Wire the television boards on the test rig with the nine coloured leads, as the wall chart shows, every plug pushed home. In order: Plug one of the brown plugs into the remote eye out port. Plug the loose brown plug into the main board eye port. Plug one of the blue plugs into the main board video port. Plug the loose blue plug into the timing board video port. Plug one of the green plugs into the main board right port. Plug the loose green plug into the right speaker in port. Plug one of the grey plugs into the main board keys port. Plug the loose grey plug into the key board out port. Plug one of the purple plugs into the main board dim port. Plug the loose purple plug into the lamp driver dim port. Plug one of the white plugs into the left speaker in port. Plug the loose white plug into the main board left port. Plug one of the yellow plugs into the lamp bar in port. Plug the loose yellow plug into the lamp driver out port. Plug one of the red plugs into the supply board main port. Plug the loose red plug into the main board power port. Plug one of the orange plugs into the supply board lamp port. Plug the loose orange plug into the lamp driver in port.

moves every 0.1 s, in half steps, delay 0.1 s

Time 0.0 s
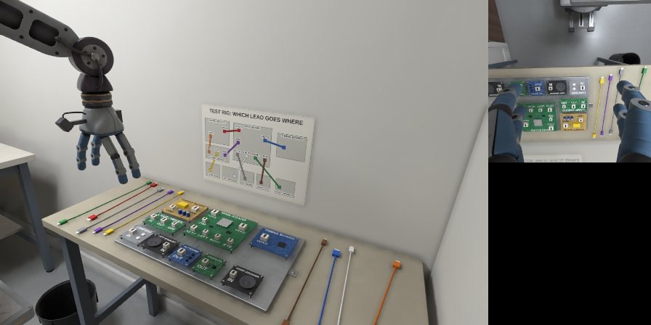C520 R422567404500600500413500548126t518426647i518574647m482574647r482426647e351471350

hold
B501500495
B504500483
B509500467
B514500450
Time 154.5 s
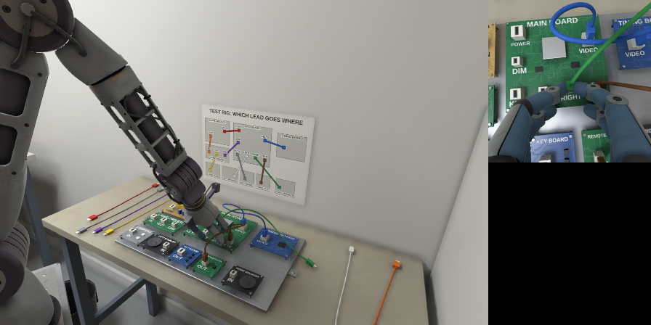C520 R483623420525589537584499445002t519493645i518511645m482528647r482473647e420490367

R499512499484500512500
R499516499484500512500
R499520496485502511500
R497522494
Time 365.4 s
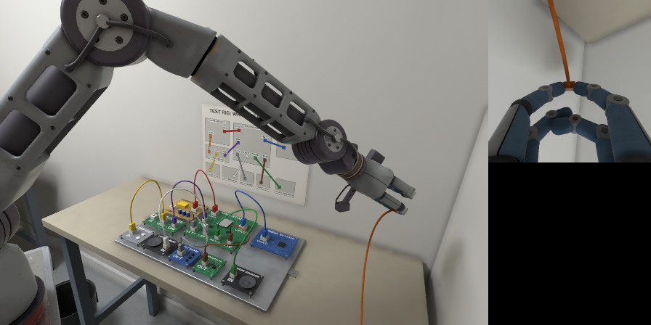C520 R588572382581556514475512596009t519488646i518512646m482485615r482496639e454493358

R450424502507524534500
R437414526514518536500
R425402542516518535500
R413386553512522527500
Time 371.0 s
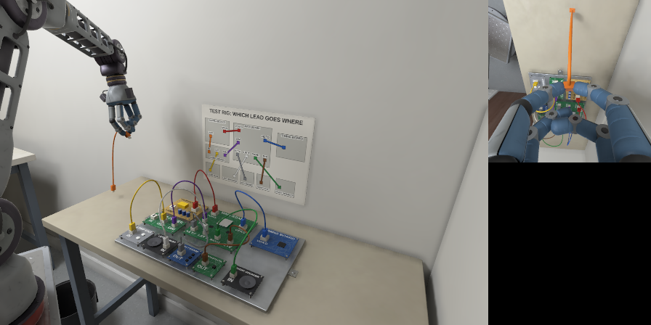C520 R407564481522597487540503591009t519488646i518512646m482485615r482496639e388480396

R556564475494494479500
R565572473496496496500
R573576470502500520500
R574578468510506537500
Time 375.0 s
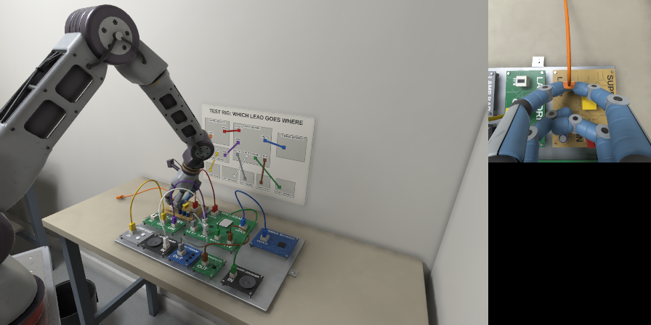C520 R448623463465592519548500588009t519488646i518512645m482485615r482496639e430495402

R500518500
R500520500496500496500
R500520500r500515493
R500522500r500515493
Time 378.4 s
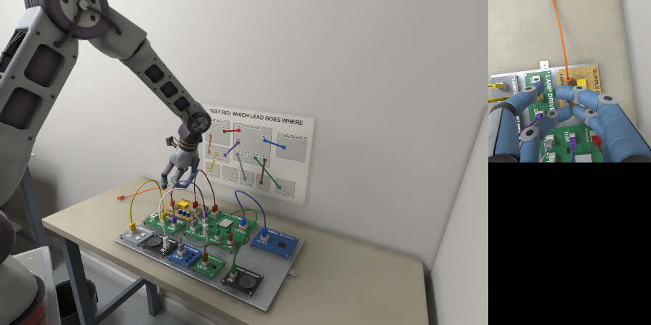C520 R450599461473593523560498580039t519446649i518502640m482513645r482491643e420483388

R431438520490582531500t500508500
R424486524481584542500t500510500
R421518529473582547500t500511500
R419526531468582548500t500511500
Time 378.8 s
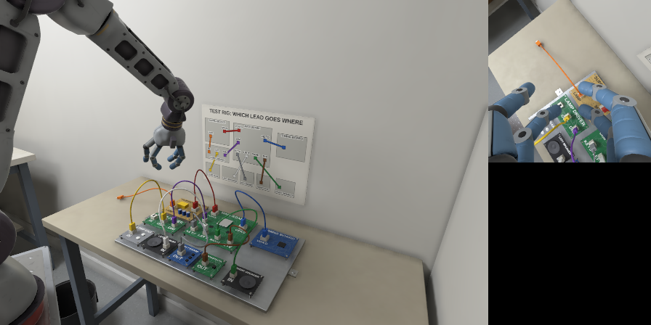C520 R437585465471590532591516538058t519446647i518520646m482520646r482480647e410476380

R419528534465582548500t500511500
R419528536463580548500t500511500
R421526538461580547500t500511500
R422526539457578545500t500512500
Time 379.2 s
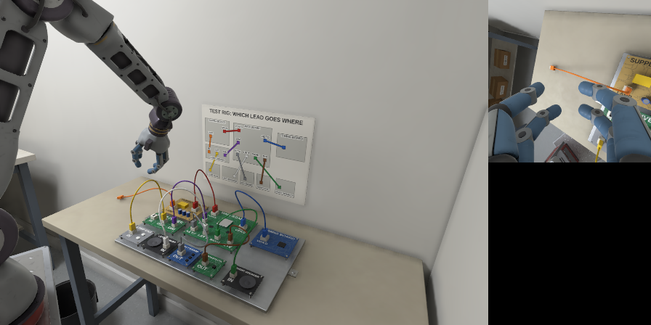C520 R420590471459586531585548478045t519460647i518520646m482520646r482480647e409478386

R423524541454578545500t500512500
R425526545454578545500t500512499
R427526545453578543500t500510498i500487496m500487496r500513496
R430532545449574542500t500522491i500468484m500467484r500533484
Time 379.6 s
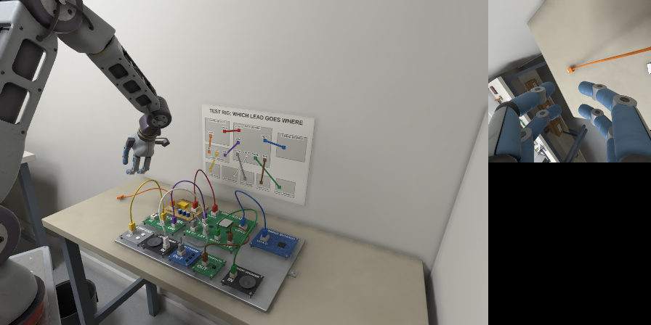C520 R404595479450581530542553426030t519474647i518520646m482520646r482480647e407482395

R436546546447570540500t500501501i500502501m500502501r500498501
R443562544448564537500t500497502i500512504r500488504
R455572536455554531500
R465572530461542522500
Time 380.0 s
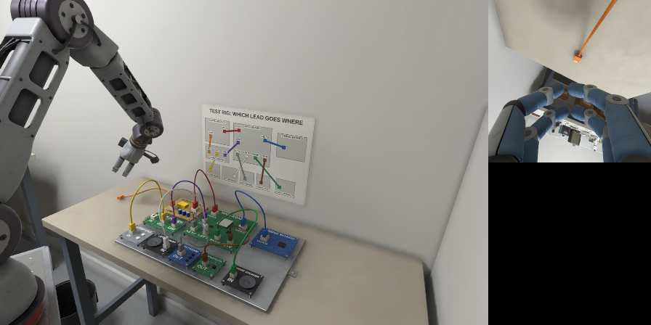C520 R391604488442577528487525404013t519482645i518511644m482513645r482487645e406489407

R477558519471528516500
R485542514483518511500
R494522505491508505500
hold
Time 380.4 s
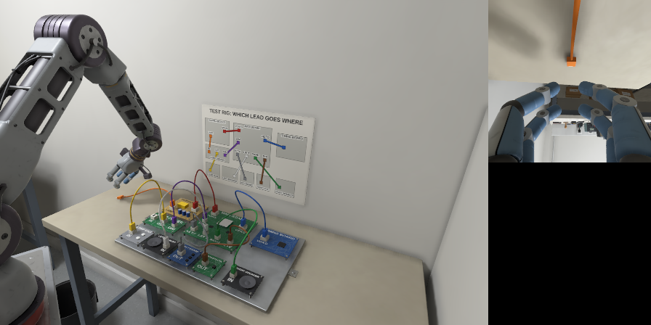C520 R385616493438575524465501407025t519479646i518521646m482520647r482479647e406498417

R500500500500500500500
hold
hold
R497510500499500496500
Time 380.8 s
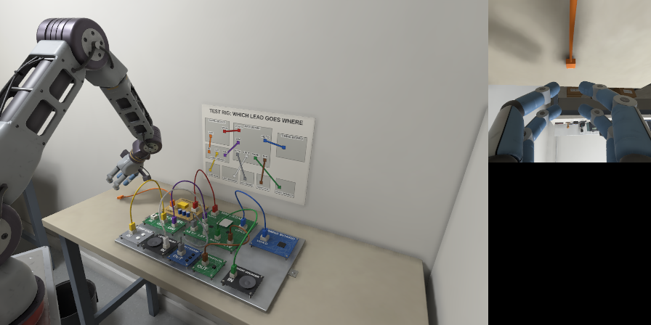C520 R385617493438575524463500407025t519479646i518521646m482520647r482479647e406499418

R494522500498500491500
R492532500496500490500
R493536498496500490500
R493540498498500491500
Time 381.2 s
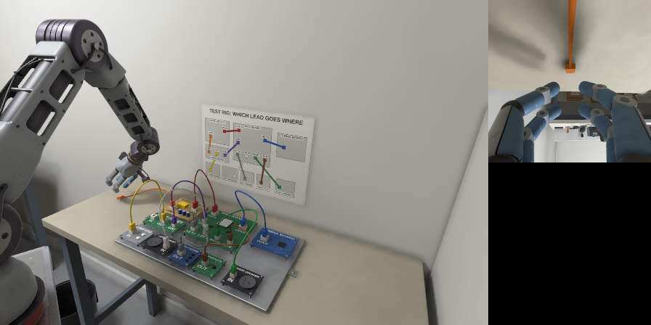C520 R384621493441578523463500407025t519479646i518521646m482520647r482479647e405500419

R496538498499500493500
R497528500
R500518500
hold
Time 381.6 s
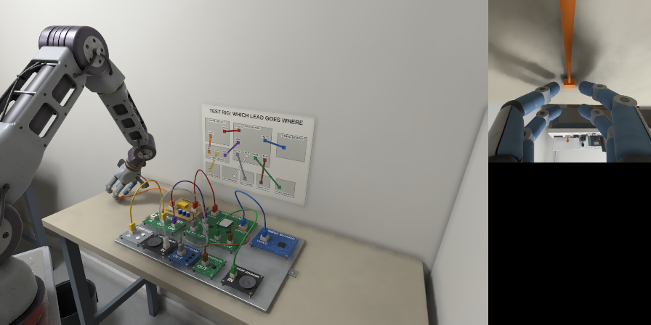C520 R383628493445581522463500407025t519479646i518521646m482520647r482479647e404502422

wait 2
R500500500
hold
Rt500503500i500497500m500496500r500504500
Rt500506500i500493500m500495500r500507500
Rt500509500i500490500m500494500r500505500
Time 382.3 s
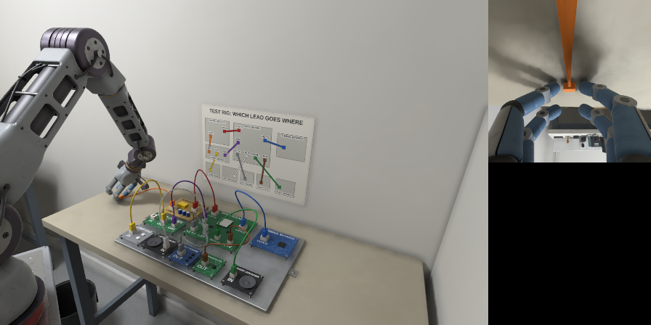C520 R383629493445581522463501407025t519480646i518520646m482520647r482480647e404503423

Rt500504500i500495500m500494500r500505500
Rt500502500m500494500r500505500
Rt500507497i500489495m500490496r500511496
Rt500522489i500469483m500472484r500529484
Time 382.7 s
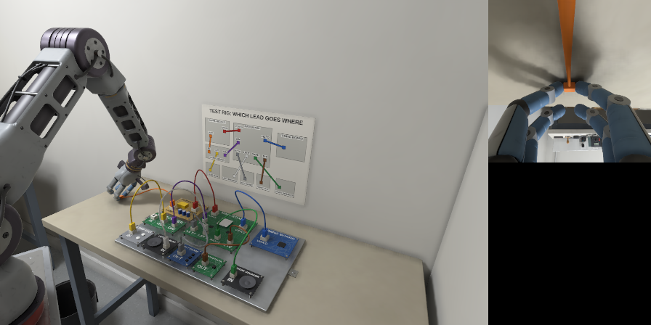C520 R383629493445581522463501407014t519485647i518515647m482513647r482486647e404503423

Rt500533480i500455468m500460469r500541469
Rt500532480m500465473r500535473
Rm500466475r500534475
Ri500457470m500467476r500533476
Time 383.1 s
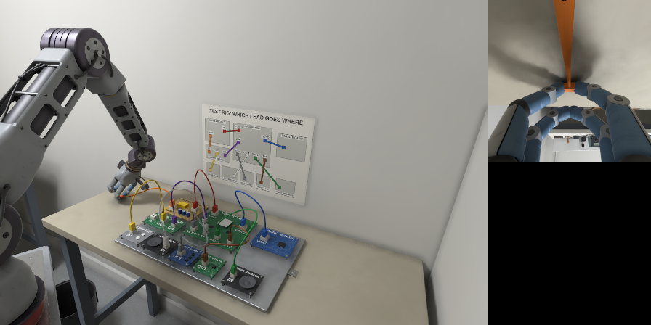C520 R383629493445581522463501407009t519488646i518513646m482505642r482496642e404503423

hold
Ri500456469m500466475r500534475
Rm500485493r500515493
Rm500516504r500484504
hold
Rm500516503r500485503
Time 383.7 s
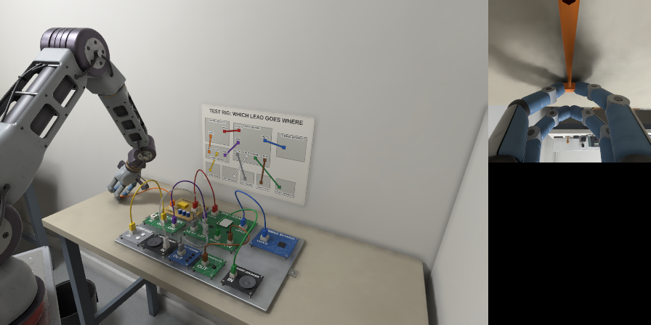C520 R383629493445581522463501407009t519488645i518513646m482506643r482494643e404503423

Rm500512502r500488502
hold
hold
hold
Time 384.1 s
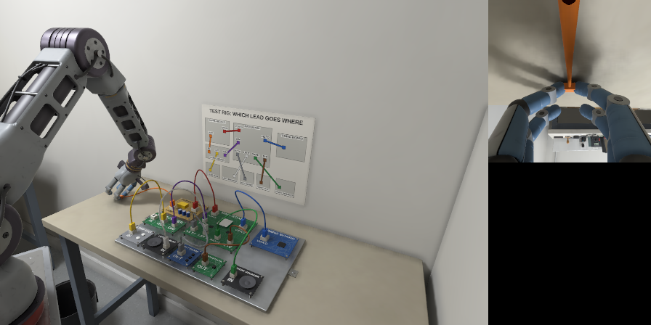C520 R383629493445581522463501407009t519488645i518513646m482523647r482478647e404503423

hold
hold
R503484494504502499500
R506464489507504496500
R512440481513508493500
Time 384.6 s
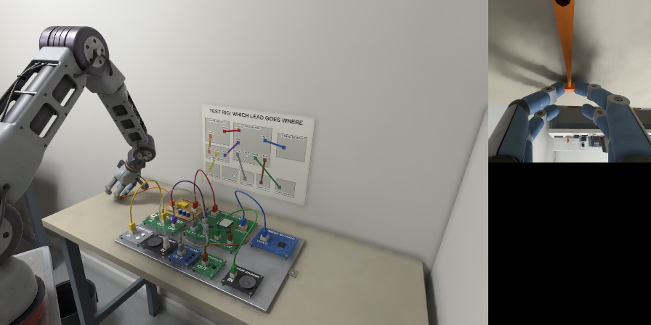C520 R383628492446580524462502407009t519488645i518513646m482525647r482476647e404502422

R521424475520510490500
R531406463528514483500
R543396452532520476500
R555396447532524467500
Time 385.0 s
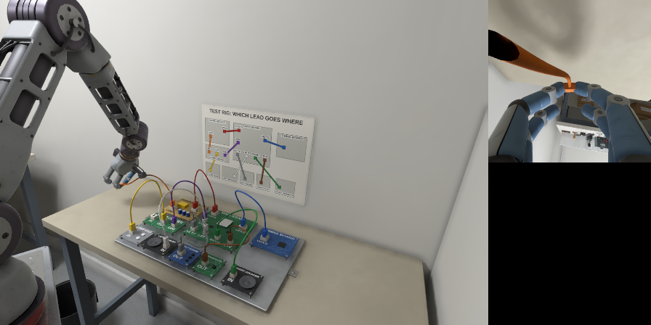C520 R389611487456580540456520412009t519488645i518513646m482525647r482476647e402489408

R563404445530526462500
R569414445523524457500
R573418444516524453500
R574422445509526451500
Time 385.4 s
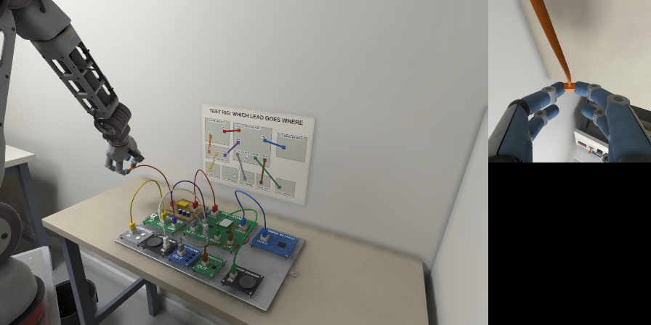C520 R403592476486578561451548427009t519488645i518513646m482525647r482476647e395474380

R570428446505526452500
R556448457500522459500
R538468468494516467500
R525482474493512474500
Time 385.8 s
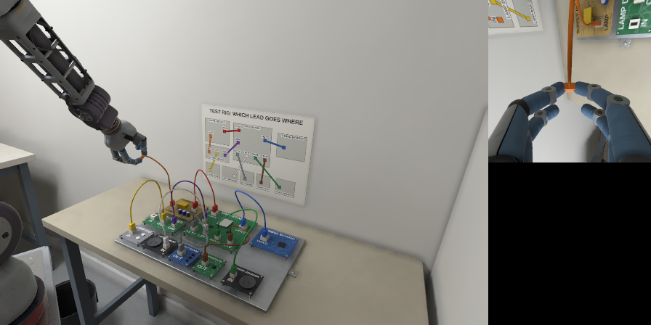C520 R416579466519575563458565436009t519488645i518513646m482525647r482476647e389468359

R522482474491512476500
R524482475494512476500
R524482475493512474500
R525488471478514474500
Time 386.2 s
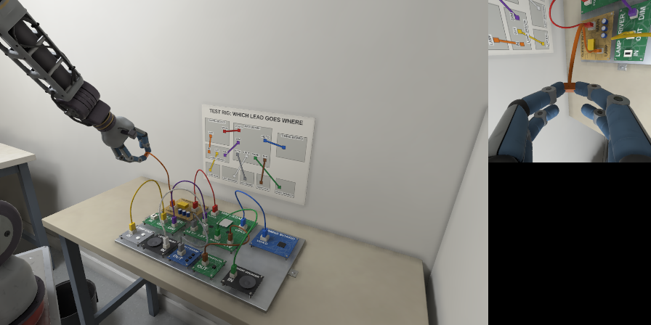C520 R422575461537573557463568436009t519488645i518513646m482525647r482476647e387468354

R521494467464518473500
R523512466447522481500
R523534468431526493500
R519572477422526504500
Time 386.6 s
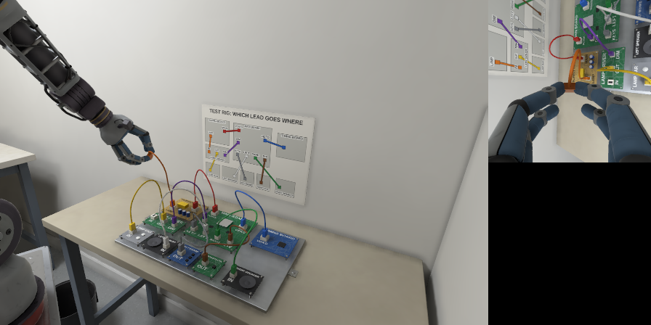C520 R427576453554578531465554424009t519488645i518513646m482525647r482476647e387468357

R512612489428520507500
R508638500440512506500
R505638506455506504500
R502622509466502504500
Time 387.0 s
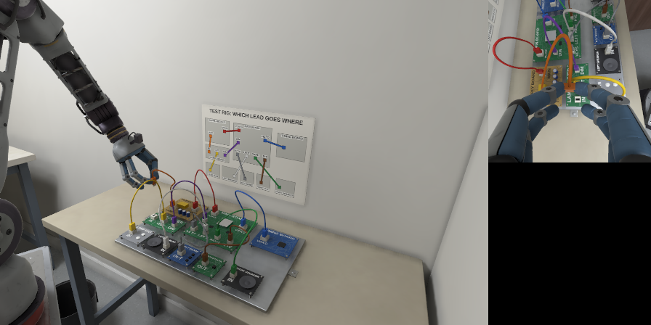C520 R429599450552584485453514413009t519488645i518513646m482525647r482476647e390476388

R501602507476502503500
R500576506483502502500
R500550503490500501500
R500526503496500501500
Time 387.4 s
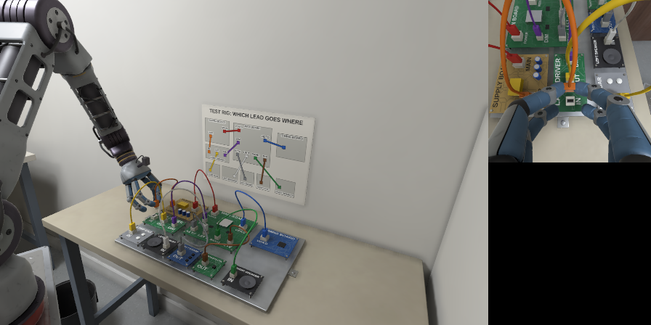C520 R429618451551581471452498412009t519488645i518513646m482525647r482476647e392490411

R501512501
R500502500500500500500
hold
hold
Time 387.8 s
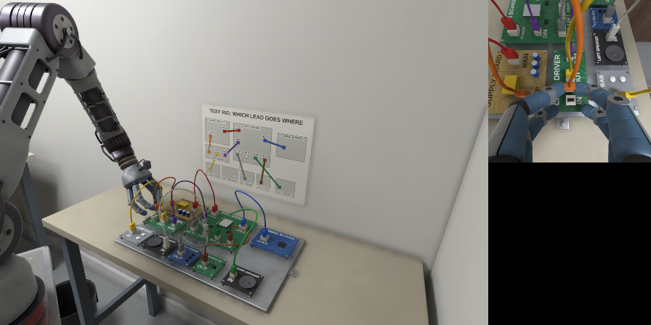C520 R429620451550581470452497412009t519488645i518513646m482525647r482476647e392493414

hold
R497502503500500503500
R494504503503500506500
R490504504504498507500
R489504502505498509500
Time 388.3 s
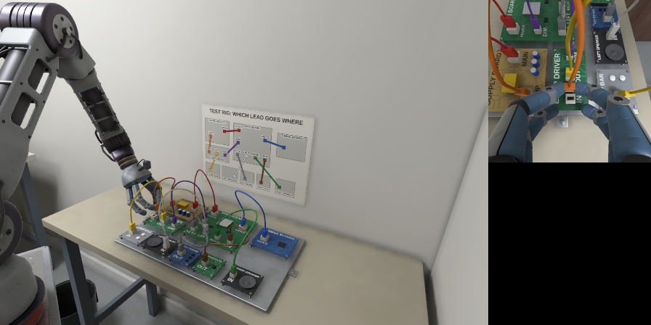C520 R429620451549582470452497412009t519488645i518513646m482525647r482476647e392492414

R489504502504498507500
R493504501503500506500
R496506501
R499508501501500501500
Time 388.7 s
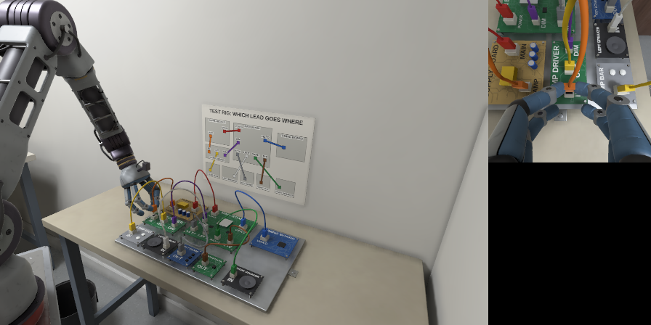C520 R427621452546585473453497412009t519488645i518513646m482525647r482476647e392491412

R500508500
R500508500
R500508500
R500508500
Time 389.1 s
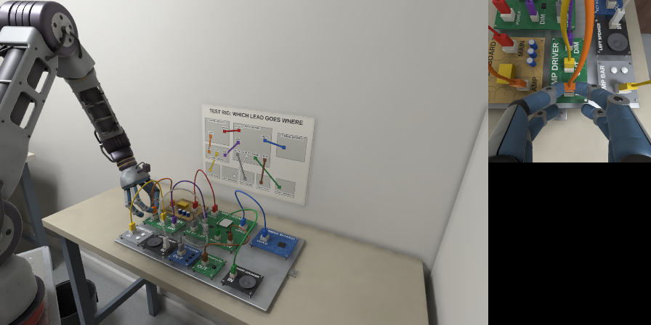C520 R426623452545585474453497412009t519488645i518513646m482525647r482476647e392492413

R500508500
R500510500
R500512500
R500514500
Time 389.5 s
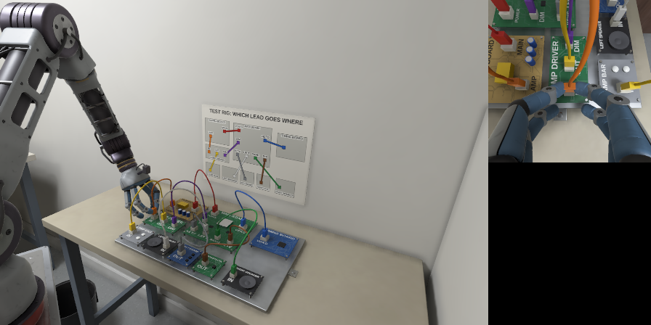C520 R426624452545585474453497412009t519488645i518513646m482525647r482476647e392493414

R500514500
R500516500
R501518499
R501518499
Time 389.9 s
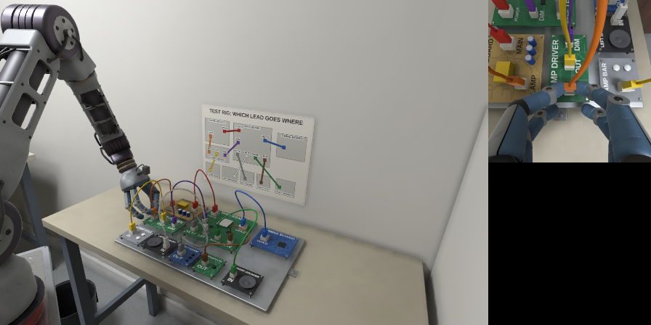C520 R426625452546585473453497412009t519489645i518513646m482525647r482476647e392493415

R501516499
R501516499
R501516499
hold
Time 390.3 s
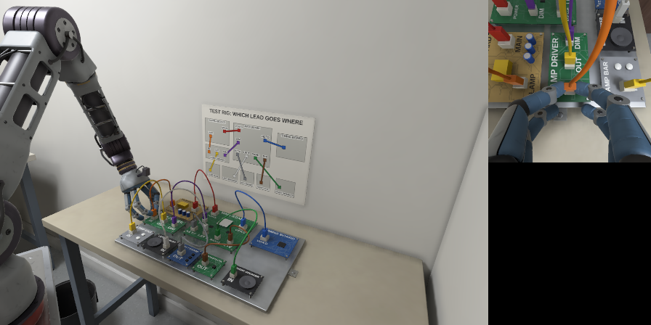C520 R426626452546585473453497412009t520489645i518513646m482525647r482476647e392494416

R501506499
R501498499
R501498499
hold
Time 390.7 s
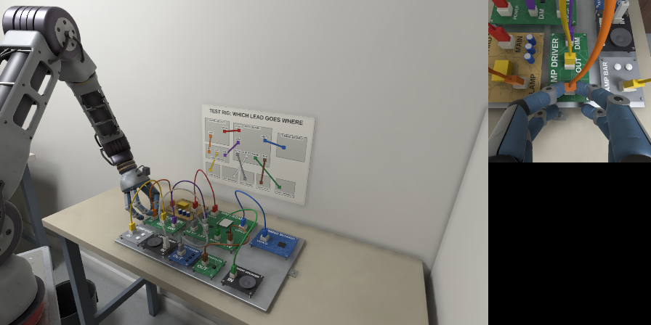C520 R426625452545585473453497412009t519489645i518513646m482525647r482476647e392494415

hold
Rt500516492i500474488
Rt501500500i500499500
Rt500499500i500500501
Ri500501500m500501500r500499500
Rt500500499m500502500r500498500
Ri500500499m500503500r500497500
Rt500495500i500504499m500506500r500494500
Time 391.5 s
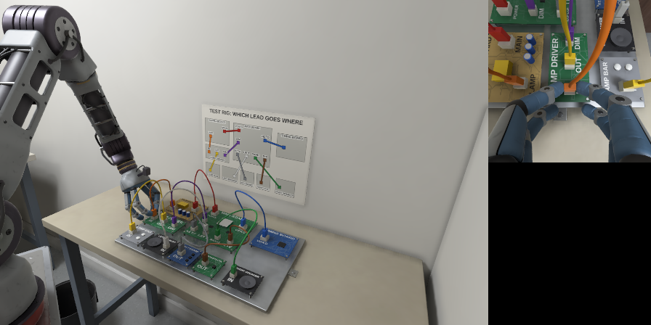C520 R426625452545585474453497412014t519486645i518516647m482526647r482475647e392494415

Rt499486501i500513499m500508500r500492500
Rt499482501i500518499m500510499r500490499
Rt499484501i500516500m500511499r500489499
Rt500488501i500513501m500511500r500489500
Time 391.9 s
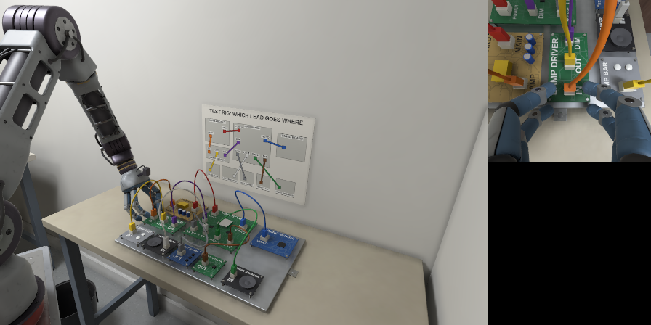C520 R426626452545585474453497412041t519471646i518528646m482534647r482466647e392494415

Rt500489501i500511501m500512500r500488500
Rt500489500i500511500m500512500r500488500
Rt500489500i500511500m500511500r500489500
Rm500507500r500493500
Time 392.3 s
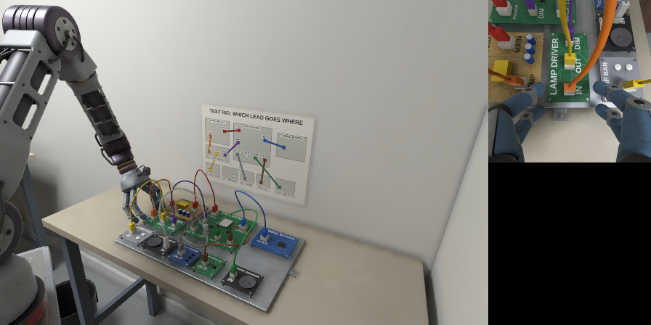C520 R426625452545585474453497412068t519457647i518542647m482548647r482452647e392494415

Rm500502500r500498500
R494492503m500499500r500501500
R487476507m500498500r500502500
R475454515m500497500r500503500
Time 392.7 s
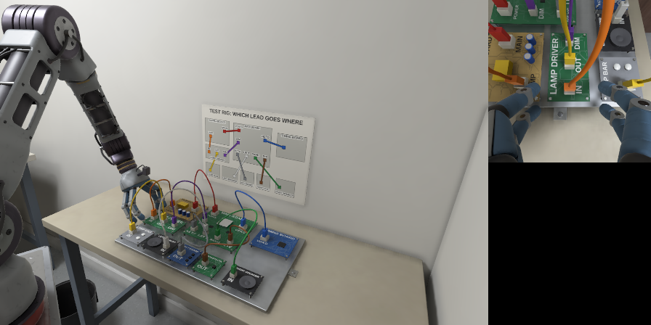C520 R426624452545585474453497412080t519452647i518548647m482552647r482449647e392493415

R467436520499500499500m500497500r500503500
R458414525m500497500
R452392531
R455374528
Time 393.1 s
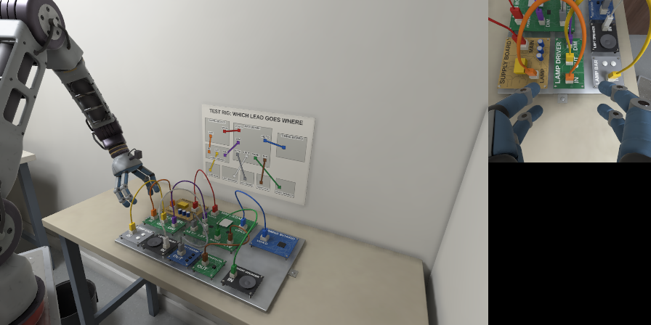C520 R418610457546585473454497411080t519452647i518548647m482549647r482451647e388489409

R469364520
R484366509
R494372503
R499390501500500500500
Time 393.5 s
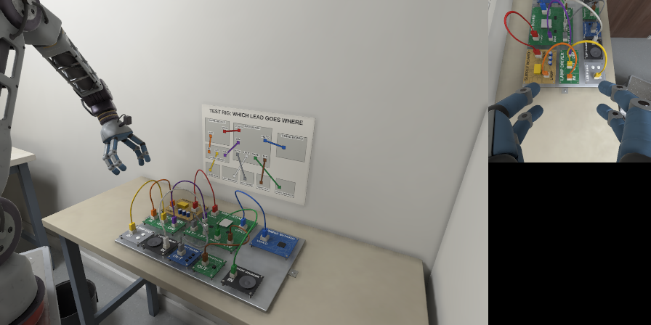C520 R413583460545585473454497411080t519452647i518548647m482548647r482452647e385481397

R503408500
R501440501
R500470500
hold
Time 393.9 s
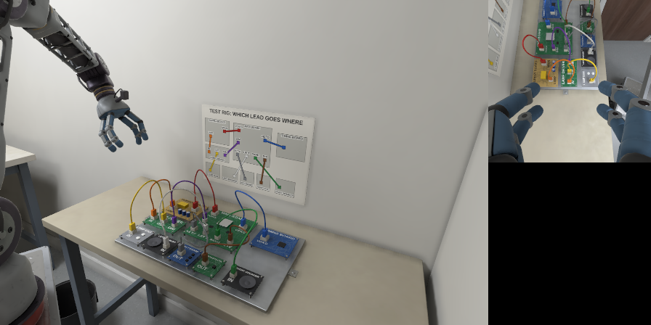C520 R413567460545585474454497411080t519452647i518548647m482548647r482452647e385477389

hold
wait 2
R500500500501500501500
hold
hold
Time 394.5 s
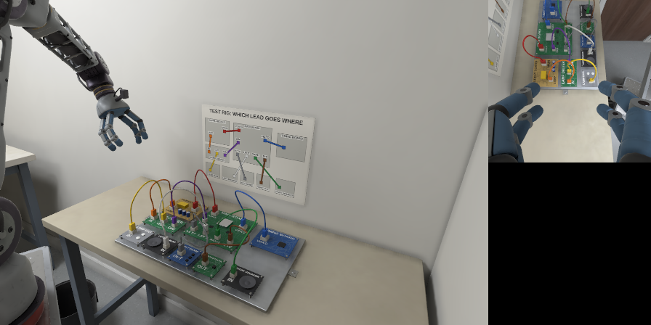C520 R413566460545585474454497411080t519452647i518548647m482548647r482452647e385477389

hold
hold
hold
hold
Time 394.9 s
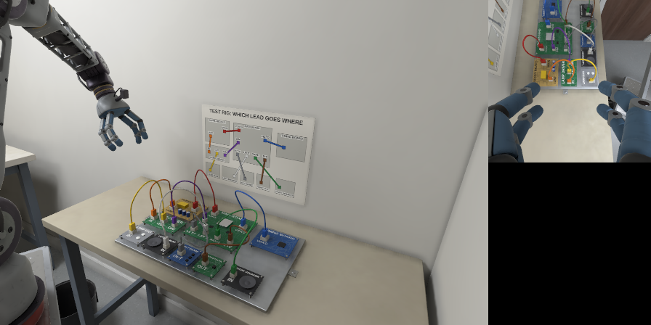C520 R413566460545586474454497411080t519452647i518548647m482548647r482452647e385476388

hold
hold
hold
